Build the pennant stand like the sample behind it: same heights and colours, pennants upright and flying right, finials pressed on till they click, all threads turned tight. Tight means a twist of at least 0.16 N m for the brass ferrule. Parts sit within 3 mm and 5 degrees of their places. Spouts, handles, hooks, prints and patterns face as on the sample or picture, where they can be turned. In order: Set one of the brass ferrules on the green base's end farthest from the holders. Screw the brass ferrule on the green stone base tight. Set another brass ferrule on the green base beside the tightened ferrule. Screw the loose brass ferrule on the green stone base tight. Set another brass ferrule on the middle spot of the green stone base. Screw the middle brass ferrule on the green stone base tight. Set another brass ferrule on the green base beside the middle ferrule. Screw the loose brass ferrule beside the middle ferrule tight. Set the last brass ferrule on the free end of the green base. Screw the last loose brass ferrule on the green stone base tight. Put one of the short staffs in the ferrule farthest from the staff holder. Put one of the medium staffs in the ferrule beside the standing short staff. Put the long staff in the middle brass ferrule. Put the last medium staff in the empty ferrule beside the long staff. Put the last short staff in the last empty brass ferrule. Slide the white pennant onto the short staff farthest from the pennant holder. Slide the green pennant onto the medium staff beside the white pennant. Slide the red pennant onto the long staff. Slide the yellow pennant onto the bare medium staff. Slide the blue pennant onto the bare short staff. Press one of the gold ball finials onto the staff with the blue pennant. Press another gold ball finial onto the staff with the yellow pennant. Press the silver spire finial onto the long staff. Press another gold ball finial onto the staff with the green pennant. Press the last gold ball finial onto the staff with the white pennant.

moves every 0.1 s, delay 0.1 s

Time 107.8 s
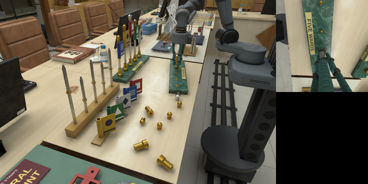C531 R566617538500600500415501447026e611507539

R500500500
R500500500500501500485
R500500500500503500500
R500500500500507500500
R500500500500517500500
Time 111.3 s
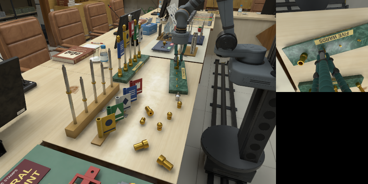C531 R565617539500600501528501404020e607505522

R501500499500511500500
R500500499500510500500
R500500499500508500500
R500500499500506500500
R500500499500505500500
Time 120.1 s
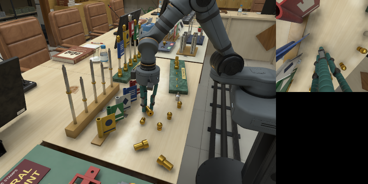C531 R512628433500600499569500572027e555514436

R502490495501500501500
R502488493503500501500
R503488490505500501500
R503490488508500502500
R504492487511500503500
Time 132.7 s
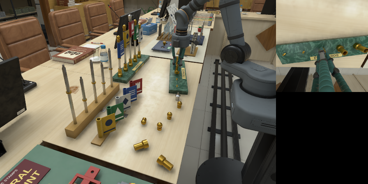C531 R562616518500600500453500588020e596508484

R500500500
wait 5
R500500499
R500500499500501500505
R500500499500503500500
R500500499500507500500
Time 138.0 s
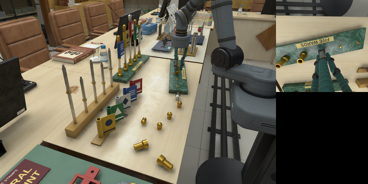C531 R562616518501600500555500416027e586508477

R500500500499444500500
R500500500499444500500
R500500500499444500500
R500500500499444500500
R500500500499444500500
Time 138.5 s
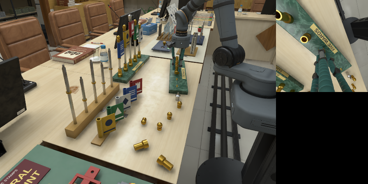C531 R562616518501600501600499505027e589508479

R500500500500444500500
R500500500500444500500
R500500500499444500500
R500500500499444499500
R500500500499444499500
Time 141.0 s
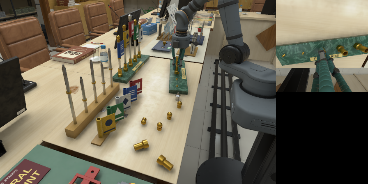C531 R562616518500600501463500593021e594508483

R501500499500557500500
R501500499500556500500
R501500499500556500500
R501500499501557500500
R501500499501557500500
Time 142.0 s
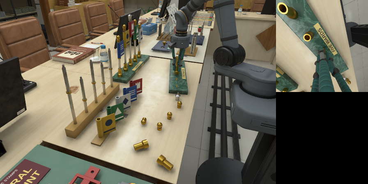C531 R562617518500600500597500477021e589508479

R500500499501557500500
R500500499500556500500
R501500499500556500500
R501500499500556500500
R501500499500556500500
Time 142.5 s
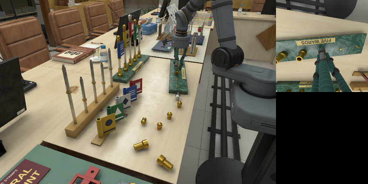C531 R562617518500600500529500404020e586508476

R501500499500557500500
R501500499500555500500
R501500499500547500500
R501500499500536499500
R501500499500521499500
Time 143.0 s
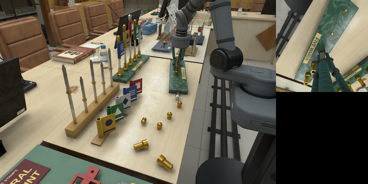C531 R562617518500600500445500417020e584509475

hold
hold
hold
R501500499500497500510
R501500499500492500506
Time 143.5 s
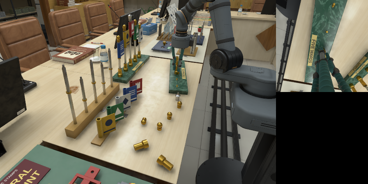C531 R562617518500600500430500428020e583509474

R500500499500482499500
R500500500500471499500
R500500500500458500500
R500499501499448500500
R500499500499445500500
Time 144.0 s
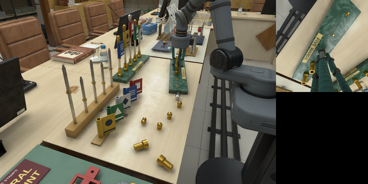C531 R562617518500600501466501406027e584509475

R500500500499444500500
R500501500500444500500
R500500500500444500500e507498507
R500500500499444500500
R501500501499444500500
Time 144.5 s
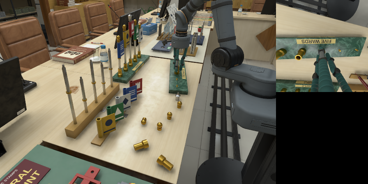C531 R562616518501600501571500430027e587508478

R500500500499444500500
R499500500500444500500
R500500500500444500500
R500500500499444500500
R500500500499444500500
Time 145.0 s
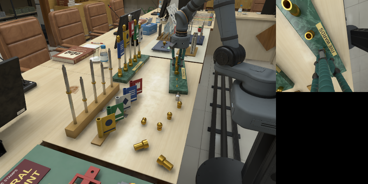C531 R562617518500600501597499526027e590507480

R500500500499444500500
R500500500499444499500
R500500500499444499500
R500500500499444500500
R500500500500444500500
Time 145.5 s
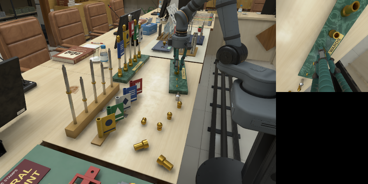C531 R562617518501600500537499593027e592508482

R500500501500444500500
R500500500499444500500
R500500500499444500500
R500500500499444500500
R500500500500444500500
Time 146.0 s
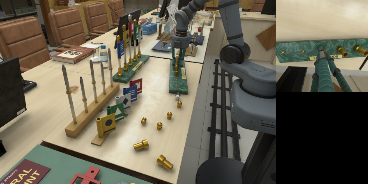C531 R562617518500600500439500579027e595508484

R500500500500446500500
R500500500500453500500
R500500500500464499490
hold
R500500500500500500500
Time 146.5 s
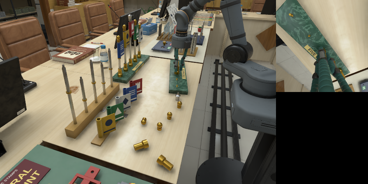C531 R562617518501600501400501498025e597508485

R500500500499517500500
R500500499500530500500
R500500499500542500500
R500500499500551501494
R500500499500556501500
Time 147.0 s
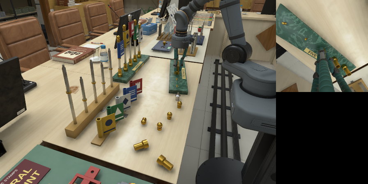C531 R562617518501600501411500546021e596508485

R500500499500556500500
R500500499500556500500
R500500499500556500500
R500500499500556500500
R500500499501556500500
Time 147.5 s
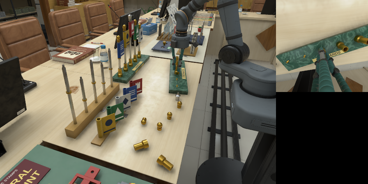C531 R562617518501600500494500600021e593508483

R500500499501557500500
R500500499501556501500
R501500499500556501500
R501500499500556501500
R501500499500557500500
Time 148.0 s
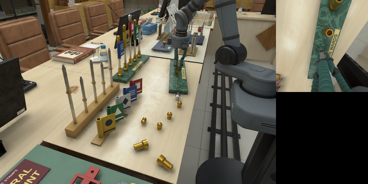C531 R562617518500600500583500556021e590508481

R501500499500557500500
R501500499501556500500
R501500499501556500500
R501500499500556500500
R501500499500556500500
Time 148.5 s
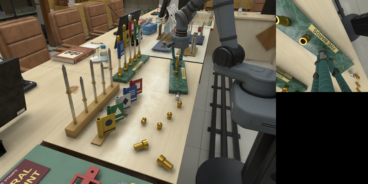C531 R562617518500600501594500467021e588508479

R501500499500556500500
R501500499501557500500
R501500499501557500500
R501500499501556500500
R501500499500556500500
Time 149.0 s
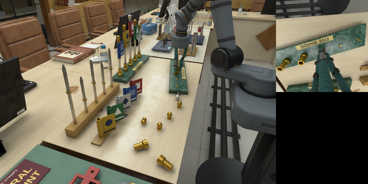C531 R562617519500600500519500402021e585509476

R501500499500554500500
R501500498501547500500
R501500498501537500500
R501500499500521500500
hold
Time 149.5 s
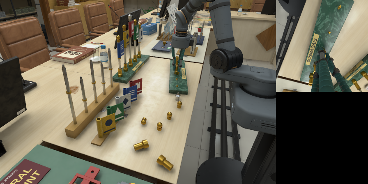C531 R562617519500600501435501424021e583509474

hold
R501500499500497500510
R501500498500492500506
R500500499499482499500
R500500500499470499500e504498506
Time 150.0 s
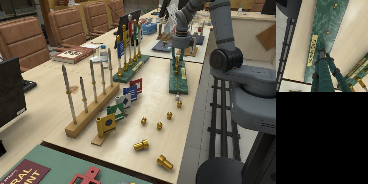C531 R562617518500600501436501423027e583509474

R500500501500458500500
R501500501500449500500
R500500500499445500500
R499500500499444500500
R500500501499444500500
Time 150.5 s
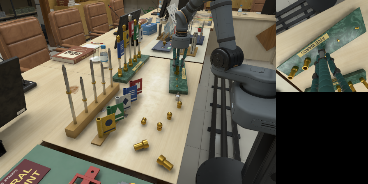C531 R562617518501600501506501400027e585508476

R500500500500444500500
R500500500500444500500
R500500500499444500500
R500500500499444500500
R500500500499444500500
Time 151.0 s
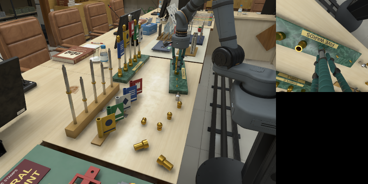C531 R562617518501600501593500464027e588508479

R500500500499444500500
R500500500499444500500
R500500500499444500500
R500500500500444500500
R500500500500444500500
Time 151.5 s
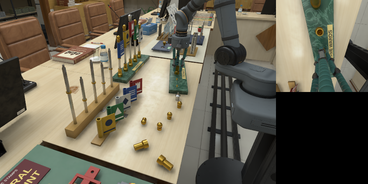C531 R562617518500600500578500562027e591508481

R500500500499444499500
R500500500499444499500
R500500500499444500500
R500500500500444500500
R500500500500444500500
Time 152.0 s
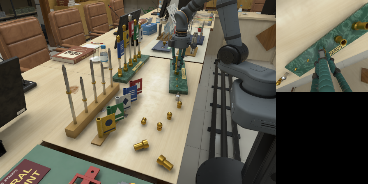C531 R562617518501600500497500600027e593508483

R500500500499444500500
R500500500499444500500
R500500500499444500500
R500500500500445500500
R500500500500453500500
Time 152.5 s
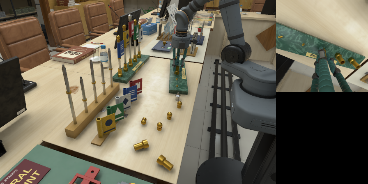C531 R562617518500600500412500548027e596508485

R500500500500464500489
hold
R499500500500500500500
R500500500500517500500
R500500499500530500500
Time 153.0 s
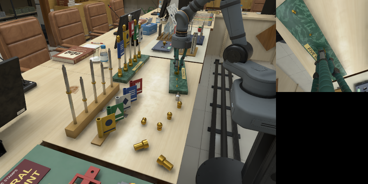C531 R562617518500600501400500500021e597508486

R500500499500543500500
R500500499500552500494
R500500499500556500500
R500500499500556500500
R501500499500556501500
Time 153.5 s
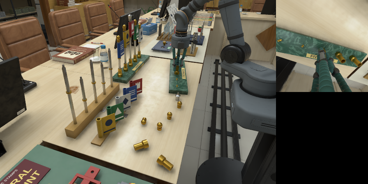C531 R562617518501600500437500578020e594508484

R501500499500556501500
R501500499500556500500
R500500499500556500500
R500500499500557500500
R500500499500556500500
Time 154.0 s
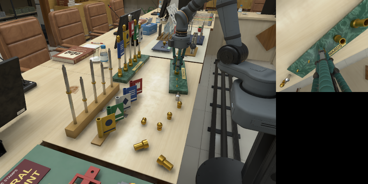C531 R562617518500600500525500597020e593508482

R501500499500556500500
R501500499501556500500
R501500499501556500500
R501500499501556500500
R501500499500556500500
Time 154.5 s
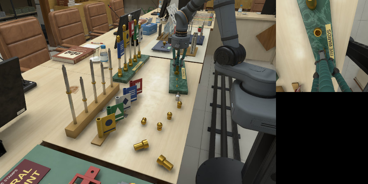C531 R562617518500600501598499518020e589508480

R501500499500557500500
R501500499501557500500
R501500499501556500500
R501500499501556500500e498500497
R501500499500556500500
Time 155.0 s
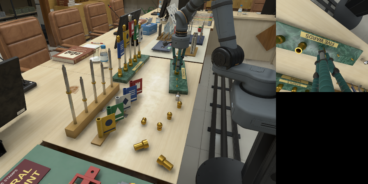C531 R562617518500600500565500424020e586508478

R501500499500556500500
R501500499501557500500
R501500499501556500500
R501500499500555500500
R501500499500547500500
